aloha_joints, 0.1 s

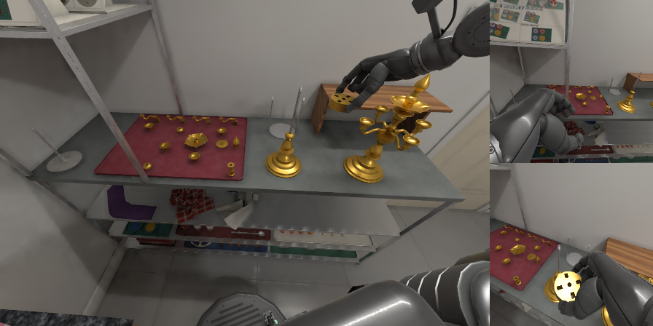R joints 96 91 -62 112 97 -76 50, 401 -386 350, 12 47 -88, 96 -28 -1, 34, tips 14 14 125, 15 81 126, 7 45 63, -10 43 56, -22 42 51. L joints 80 113 -56 124 140 -52 13, 301 318 365, 8 -70 -71, -98 10 -20, 40, tips 15 -20 124, 21 -74 125, 4 -74 125, -12 -75 122, -27 -77 109. Torso joints 318. Base. Head -18 45. Camera 78 -26 561, 66 -22 -72, -31 -95 1
[1.403, 1.980, -0.983, 2.172, 2.451, -0.901, 0.230, 0.41, 0.015, -0.020, 0.124, 0.021, -0.074, 0.125, 0.004, -0.074, 0.125, -0.012, -0.075, 0.122, -0.027, -0.077, 0.109, 1.675, 1.580, -1.080, 1.951, 1.701, -1.318, 0.876, 0.36, 0.014, 0.014, 0.125, 0.015, 0.081, 0.126, 0.007, 0.045, 0.063, -0.010, 0.043, 0.056, -0.022, 0.042, 0.051, 0.318, 0.000, 0.000, 0.000, -0.312, 0.783]

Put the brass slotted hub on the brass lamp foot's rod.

[1.405, 1.983, -0.984, 2.174, 2.454, -0.901, 0.227, 0.41, 0.015, -0.019, 0.124, 0.021, -0.074, 0.125, 0.004, -0.074, 0.125, -0.012, -0.075, 0.122, -0.027, -0.077, 0.109, 1.681, 1.425, -1.057, 1.872, 1.562, -1.375, 0.999, 0.20, 0.016, 0.032, 0.122, 0.016, 0.063, 0.123, 0.007, 0.045, 0.063, -0.011, 0.043, 0.056, -0.022, 0.042, 0.051, 0.318, 0.000, 0.000, 0.000, -0.312, 0.783]
